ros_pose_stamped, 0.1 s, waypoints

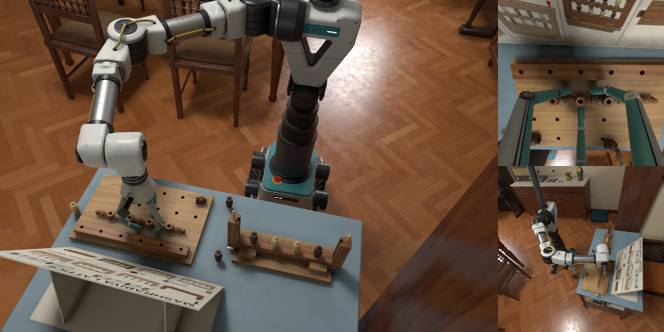R 650 -376 833, 3 1 -100, -52 -85 -2, 44, tips 0 -28 200, 24 14 199, -24 14 200. Base. Camera 1143 -52 1758, -63 -8 -77, -18 98 5
pose: {position: {x: 0.6504, y: -0.3762, z: 0.8326}, orientation: {x: -0.962, y: 0.272, z: -0.013, w: 0.009}}
gripper: {position: 0.0435}
thumb: {thumb_x: 0.0000, thumb_y: -0.0284, thumb_z: 0.1998}
index: {index_x: 0.0243, index_y: 0.0138, index_z: 0.1993}
middle: {middle_x: -0.0243, middle_y: 0.0143, middle_z: 0.1998}
base: {forward: 0.0000, left: 0.0000, turn_left: 0.000}

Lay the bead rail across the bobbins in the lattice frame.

pose: {position: {x: 0.6504, y: -0.3762, z: 0.8324}, orientation: {x: -0.962, y: 0.272, z: -0.014, w: 0.009}}
gripper: {position: 0.0332}
thumb: {thumb_x: 0.0000, thumb_y: -0.0224, thumb_z: 0.1998}
index: {index_x: 0.0203, index_y: 0.0118, index_z: 0.1993}
middle: {middle_x: -0.0193, middle_y: 0.0113, middle_z: 0.1998}
base: {forward: -0.0002, left: -0.0003, turn_left: 0.000}
